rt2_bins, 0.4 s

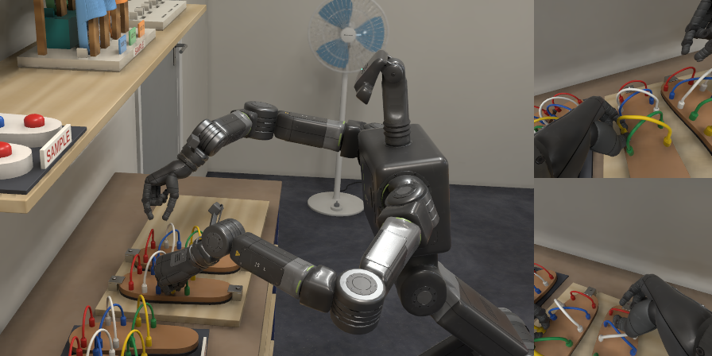R 624 75 152, 7 46 -88, 99 -15 0, 9, tips 15 30 124, 15 64 126, 6 44 74, -10 40 66, -22 39 59. L 579 250 57, 4 -41 -91, -100 1 -4, 0, tips 15 -38 123, 16 -57 125, 7 -45 63, -10 -43 56, -22 -42 51. Base. Camera 469 1746 911, -6 -93 -37, -100 5 3

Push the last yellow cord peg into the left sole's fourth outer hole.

0 128 128 128 128 128 128 230 128 128 128 128 128 128 128 128 128 128 128 128 128 128 128 129 128 130 128 128 128 254 128 129 129 128 127 129 128 128 129 128 128 129 128 128 129 128 128 128
